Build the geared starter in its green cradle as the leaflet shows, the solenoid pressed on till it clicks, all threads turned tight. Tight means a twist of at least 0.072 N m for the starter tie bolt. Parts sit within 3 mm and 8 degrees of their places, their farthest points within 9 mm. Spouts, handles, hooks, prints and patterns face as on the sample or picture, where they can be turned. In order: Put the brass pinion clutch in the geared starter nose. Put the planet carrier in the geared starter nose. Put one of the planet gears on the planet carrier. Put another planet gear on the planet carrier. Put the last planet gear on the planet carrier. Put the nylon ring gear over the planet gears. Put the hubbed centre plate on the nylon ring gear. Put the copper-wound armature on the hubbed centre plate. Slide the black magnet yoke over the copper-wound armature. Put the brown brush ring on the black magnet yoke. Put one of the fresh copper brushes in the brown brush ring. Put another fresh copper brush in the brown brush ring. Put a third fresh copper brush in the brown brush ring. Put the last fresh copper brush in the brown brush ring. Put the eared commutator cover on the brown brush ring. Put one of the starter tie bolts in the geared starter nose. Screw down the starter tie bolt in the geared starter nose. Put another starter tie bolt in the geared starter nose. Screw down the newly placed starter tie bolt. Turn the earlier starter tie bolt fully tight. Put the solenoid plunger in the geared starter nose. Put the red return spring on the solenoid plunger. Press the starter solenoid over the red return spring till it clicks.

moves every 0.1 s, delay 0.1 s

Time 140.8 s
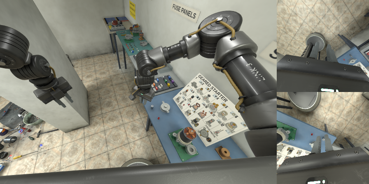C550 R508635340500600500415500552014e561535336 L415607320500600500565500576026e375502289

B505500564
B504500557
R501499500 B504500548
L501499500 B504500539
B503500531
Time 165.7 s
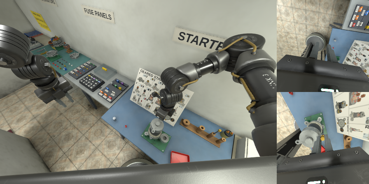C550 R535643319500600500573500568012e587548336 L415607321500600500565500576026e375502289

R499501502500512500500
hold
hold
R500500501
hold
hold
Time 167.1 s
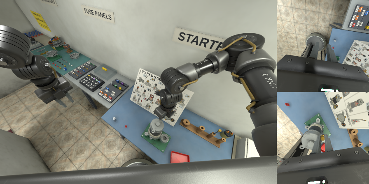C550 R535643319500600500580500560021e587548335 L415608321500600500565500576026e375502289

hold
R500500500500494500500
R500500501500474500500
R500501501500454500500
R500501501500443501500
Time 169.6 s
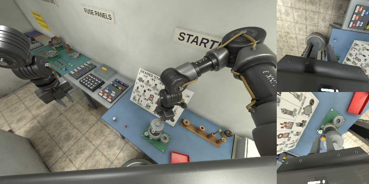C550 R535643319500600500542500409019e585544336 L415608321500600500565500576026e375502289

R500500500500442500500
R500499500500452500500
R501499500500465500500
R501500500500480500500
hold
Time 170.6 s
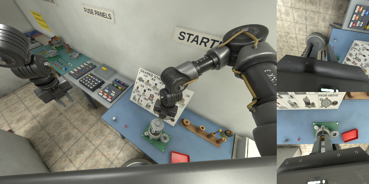C550 R535642319500600500592500461013e585542335 L415607321500600500565500576026e375502289

R500500500500505500500
R500500500500526500500e498499500
R500500500500546500500
R500500500500558500500
R499500500500560500500e500501500
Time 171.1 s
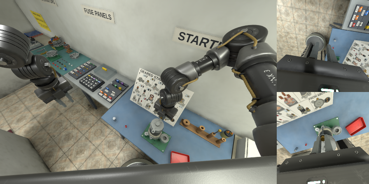C550 R535643319500600500560500420013e585543336 L415607321500600500565500576026e375502289

R499500500500560500500
R499500501500560500500
R499500501500560500500
R499500501500560500500e501501500
R499500501500560499500
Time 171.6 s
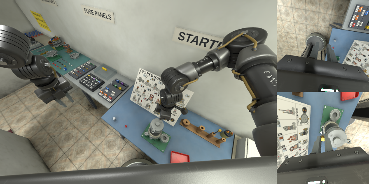C550 R535643319500600500461500408013e585544336 L415607321500600500565500576026e375502289

R499500501500557499500
R499500501500544500500
R499500502501530500500
R500500502501522500500
R500500502501520500500
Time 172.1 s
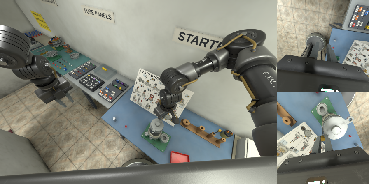C550 R535643319500600500411500455013e586546336 L415608321500600500565500576026e375502289

R500500502500519500500
R500500502500523500500e500497500
R500500502501537500500
R500500502501551500500
R500500502501558500500
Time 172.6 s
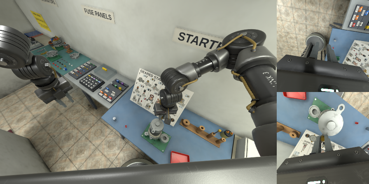C550 R535643319500600500400500508013e586546336 L415608321500600500565500576026e375502289

R500500502500561500500
R500500502500561499500e499501500
R500500502500561499500
R501500502500561499500
R501500502501561500500e501499500
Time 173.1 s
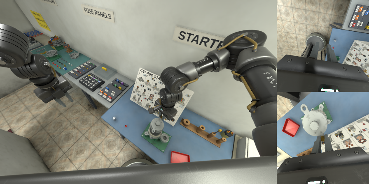C550 R535642319500600499457501590013e587546336 L415606321500600500565500576026e375501289

R501499501501560500500
R501499501500560499500
R501499501500561499500
R501499501500556500500
R501499501500539500500
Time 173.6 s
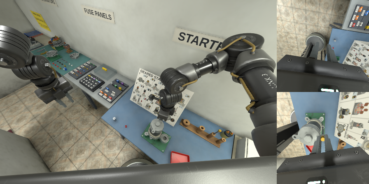C550 R535643319500600500555500583013e587549335 L415608321500600500565500576026e375502289

R501499500500522500500
R501499500500513500500e499496500
R501499500500511500500
R501499500500510500500
R501499500500509500500
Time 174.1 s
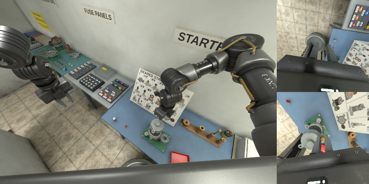C550 R535644319500600500577500564013e587549335 L415608321500600500565500576026e375502289

R501499500500506500500
hold
hold
R501499500500500500510
R501499500500500500507
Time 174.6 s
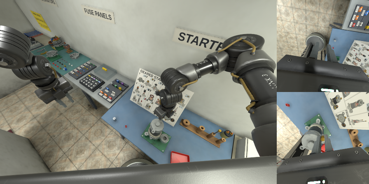C550 R535644319500600500580500560013e587549335 L415608321500600500565500576026e375502289

hold
R500500500
R499500500500494500500
R499500500500474500500
R500500500500454500500
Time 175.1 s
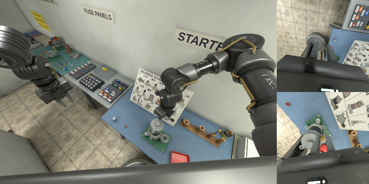C550 R535643319500600500571500570020e587549335 L415608321500600500565500576026e375502289

R500500500500443500500
R500500499500440500500e499496501
R500500499500440500500
R500500500500439500500
R500500500500439500500e498498500
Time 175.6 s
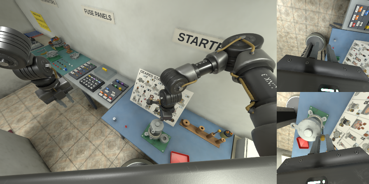C550 R535644319500600500477500597020e586548335 L415608321500600500565500576026e375503290

R500500500500440500500
R501500500500440500500
R500499500500440501500e500495500
R500499500500440501500
R500500500500440500500
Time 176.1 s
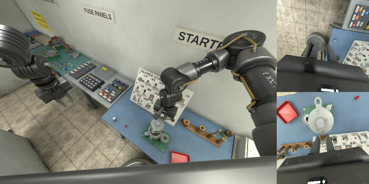C550 R535643319500600500404500529020e586546335 L415608321500600500565500576026e375502289

R500501500500440500500
R500500500500440500500e498498500
R500499500500440501500
R500499500500440501500
R500500500500439500500e499495501
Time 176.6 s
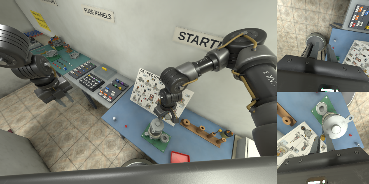C550 R535643319500600500426500432020e586545335 L415607321500600500565500576026e375502289

R500500500500439500500
R500500500500440500500
R500501499500440500500
R500500499500439500500e498498500
R500500499500439500500
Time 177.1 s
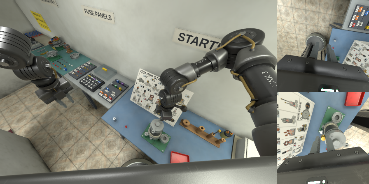C550 R535644319500600500522500402020e585545336 L415608321500600500565500576026e375502289

R501499500500439500500e500494500
R500499500500442501500
R500500500500452500500
R500501500500465500500
R500500500500480500500
